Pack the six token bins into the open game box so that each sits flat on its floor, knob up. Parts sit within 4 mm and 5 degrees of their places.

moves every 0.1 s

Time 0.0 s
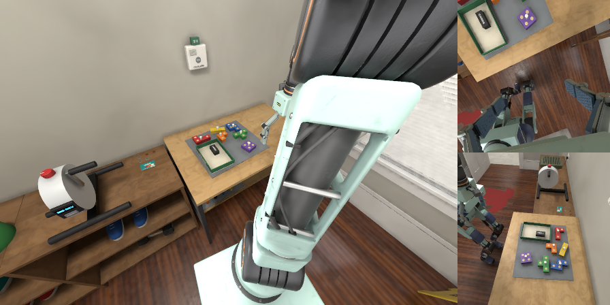C545 R548597368500600499592500540138e524503288

hold
B501499500
B504495500
B508489500
B512484500
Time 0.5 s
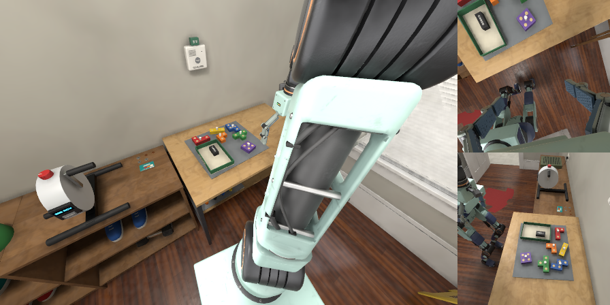C545 R548597368500600500592500540138e524503288

B515480499
B518476499
B521472500
B524469500
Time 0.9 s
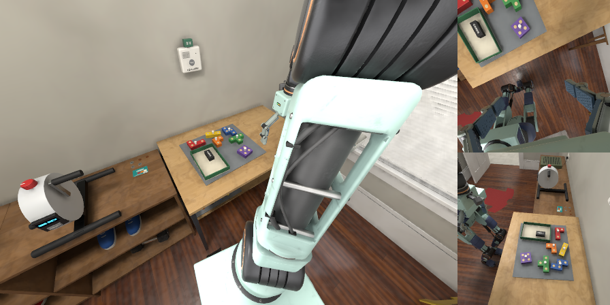C545 R548597368500600499592500540138e524503288

B526466499
B526465499
B527464500
B527464500
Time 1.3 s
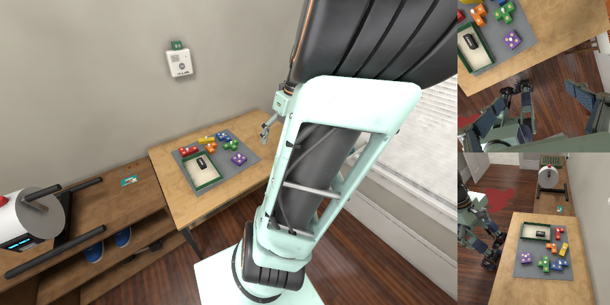C545 R548597368500600499592500540138e523503288

B527465499
B526466499
B524468499
B522471500
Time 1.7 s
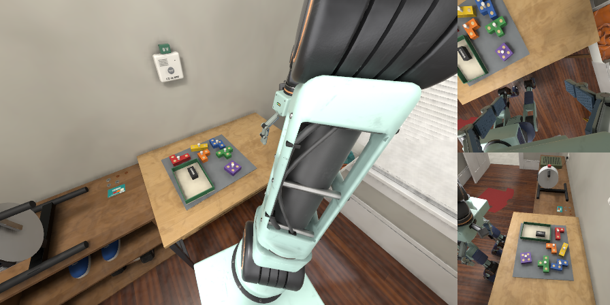C545 R548597368500600499592500540138e524503288

B519474500
B516478500
B513483499
B510488499
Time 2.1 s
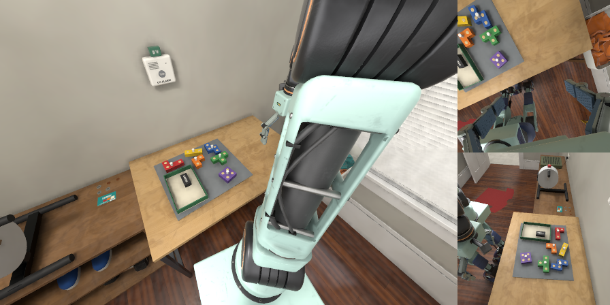C545 R548597368500600499592500540138e523503288

B505493500
hold
hold
hold
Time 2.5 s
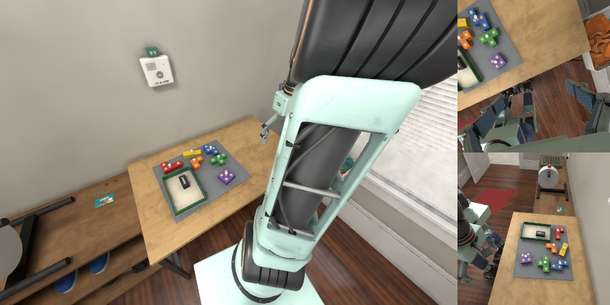C545 R548597368500600499592500540138e524503288

hold
hold
R493507501500501500460
R484515502500501500460
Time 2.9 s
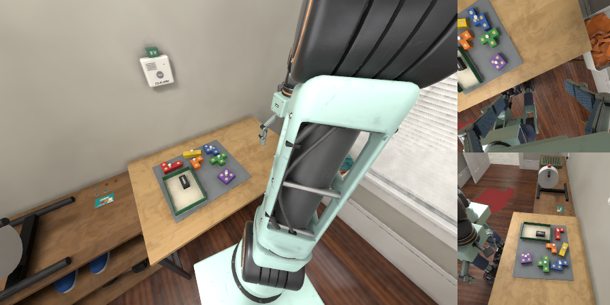C545 R546599368500600499592500539134e523503289

R474524504500501500460
R466531505500502500460
R462534505500503500460
R461536505501503500460
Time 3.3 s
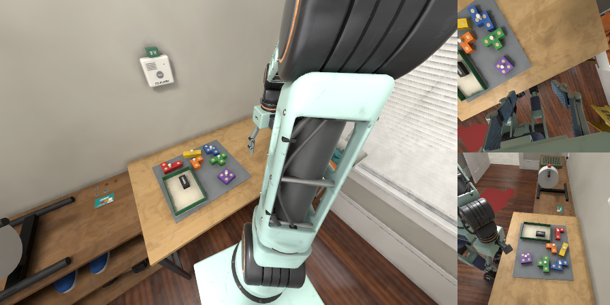C545 R531613370501600499593500536080e522503292

R461536505501503501460
R460536505501502501467
R461536506500502501500
R462536505500503501500
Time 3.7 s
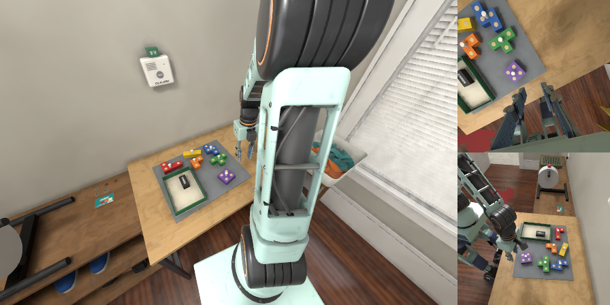C545 R514629372500600499595500532040e518506302

R462538505501503500500
R462538505501502500500
R466536504501502501500
R472532504
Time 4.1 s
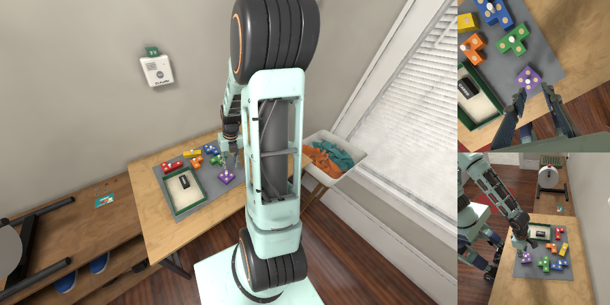C545 R499646374500600500596500529040e512512313

R481525502500501501500
R489517501
R496508501
R499502500
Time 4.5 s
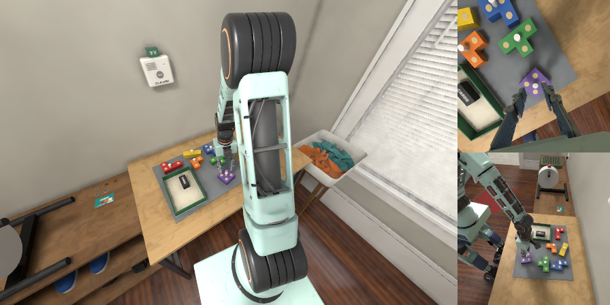C545 R495652374500600500596500528040e508515320

hold
hold
R503505501
R505511501
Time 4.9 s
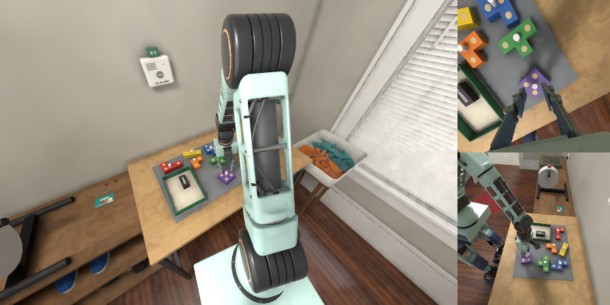C545 R495653375500600500596500528040e509516320

R505515501
R502516500500500500492
R500514500
R500511499
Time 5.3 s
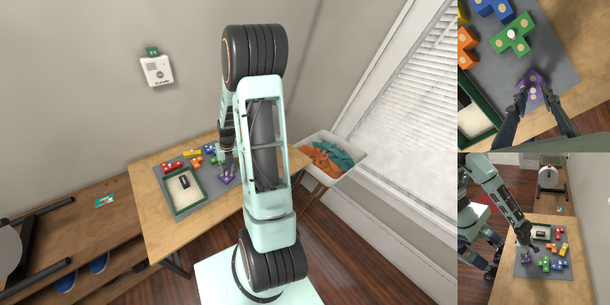C545 R496660375500600500596500528032e508519325

R500506500
hold
hold
R500499500501500500468
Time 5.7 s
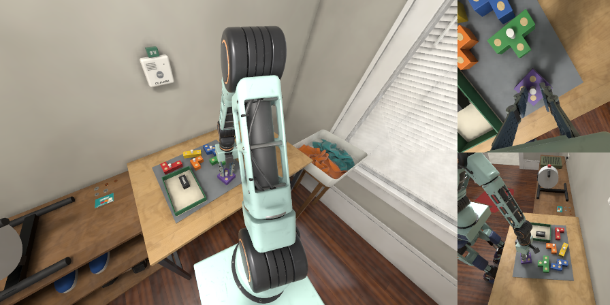C545 R496661375500600500596500528030e508520326

hold
hold
hold
hold
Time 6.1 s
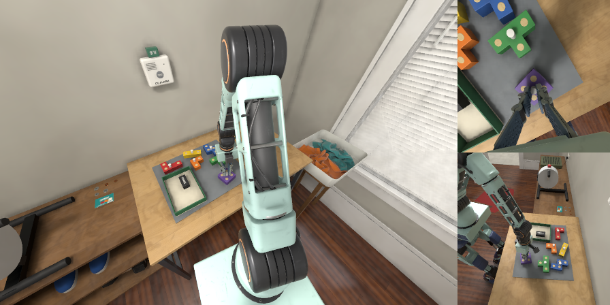C545 R496661375500600501596500529014e508519325

hold
R500492500
R500482500
R499472499
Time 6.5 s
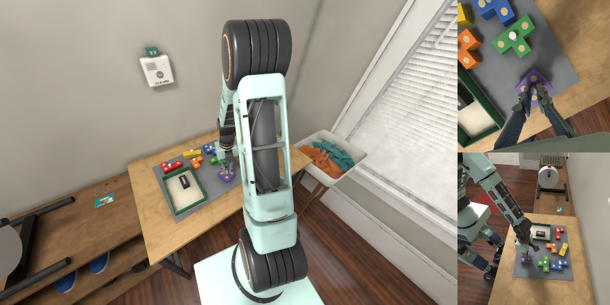C545 R496655374500600501596500528014e508517323

R496467497500501500500
R486470489499503500500
R476477481499505500500
R468487475500506500500
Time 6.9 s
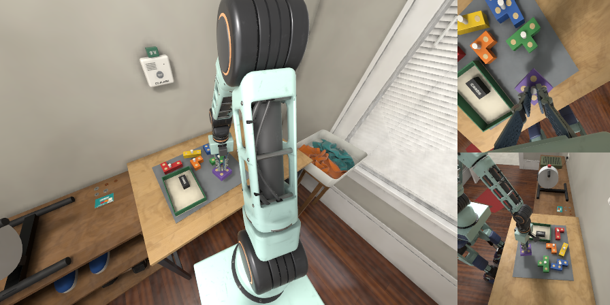C545 R489644369500600501597500523014e508511312

R464494470500507500500
R462499469499508500500
R461500470499508500500
R461501469500508501500
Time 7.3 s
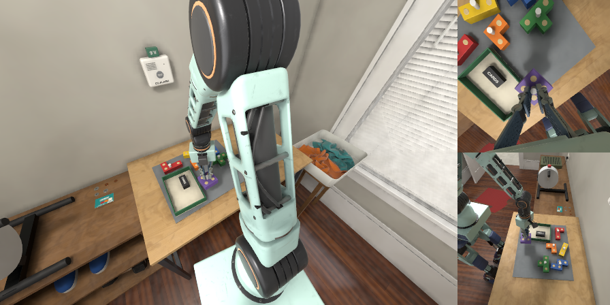C545 R472643355501600501599499511014e502509304

R463502470500508501500
R468508473499507501500
R474514479499505501500
R484516487
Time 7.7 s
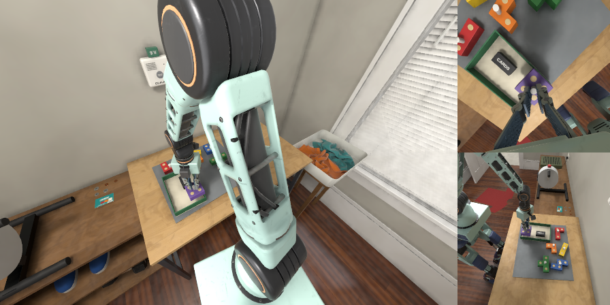C545 R460647344500600501600500502014e496509302

R494514495500501500500
R499508499
hold
hold
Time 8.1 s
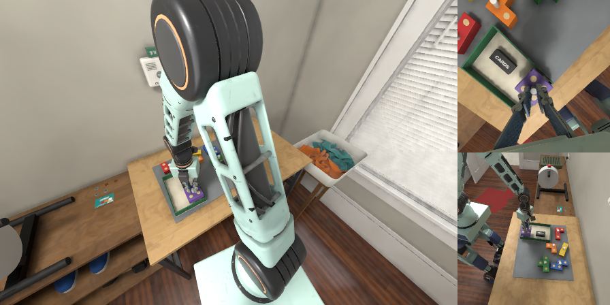C545 R459650344500600501600500502014e493511303

hold
R500501501
R501502502
R501503502
